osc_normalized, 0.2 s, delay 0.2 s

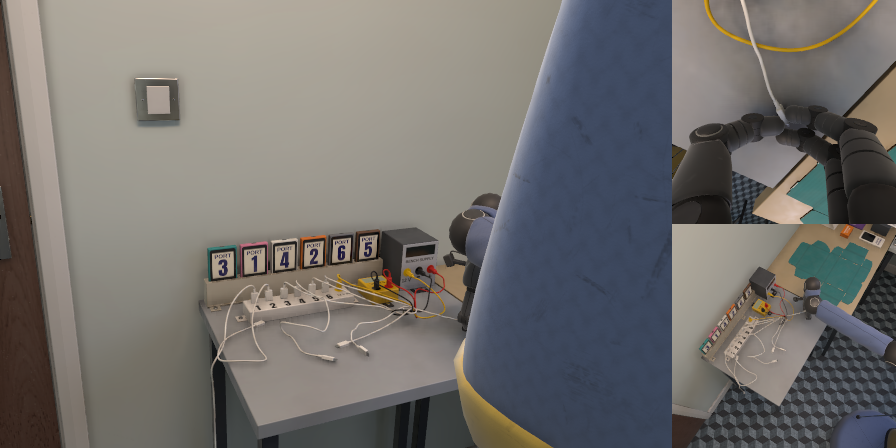R 616 -653 11, 0 0 -100, 18 -98 -1, 0, tips 0 -11 158, 15 10 160, -15 1 159. Base. Camera 48 349 602, 67 -67 -31, -70 -72 4

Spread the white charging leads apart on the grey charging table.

[-0.002, -0.025, 0.002, -0.006, 0.000, 0.025, 1.00, 0.000, 0.000, 0.000, 0.000, 0.000, 0.000, 0.000, 0.000, 0.000, 0.000, 0.000, 0.000]
